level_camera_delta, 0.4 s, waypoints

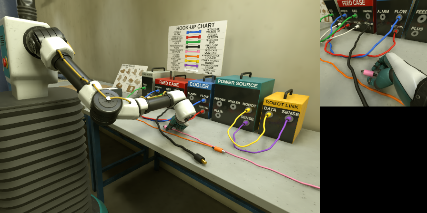R 61 364 875, -51 78 36, 58 0 82, 12, tips 17 28 124, 16 66 125, 6 44 74, -10 40 66, -21 39 59. Base. Camera 377, 1 28 96, 100 -3 0

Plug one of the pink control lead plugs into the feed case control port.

R500503500500500500492t498507500i500495500m499500501r500500500l500500501 B500500500
